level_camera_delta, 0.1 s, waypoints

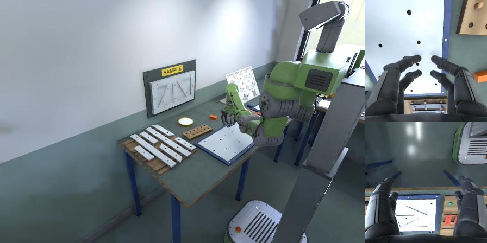R 913 680 1309, 0 100 0, -73 0 -68, 126, tips 18 -74 147, 18 74 147, -18 74 147, -18 -74 147. L 316 730 1191, 1 100 -1, -60 1 80, 19, tips 18 17 146, 18 -18 146, -18 -17 146, -18 17 146. Base. Camera 809, 0 51 86, 100 0 0

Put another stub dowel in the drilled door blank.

R500499499i500500500 L449503528501499500501t500500500i500500500m500500500r500500500 B500500500
